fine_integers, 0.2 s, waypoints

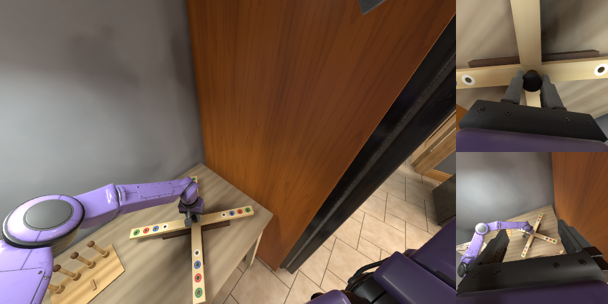R 344 -275 1607, 67 42 -61, 43 -89 -15, 94. L 512 10 896, 0 0 -100, 37 93 0, 34. Base. Camera 132 -27 1565, 74 -24 -63, -31 -95 0
34446,-27508,160718,-25188,-4733,-11617,9400,51241,951,89612,-5872,-30827,40,3425,0,0,0

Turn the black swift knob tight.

34372,-27504,160733,-25185,-4733,-11624,9400,51028,907,89698,-6010,-30794,40,0,1,-2,-4
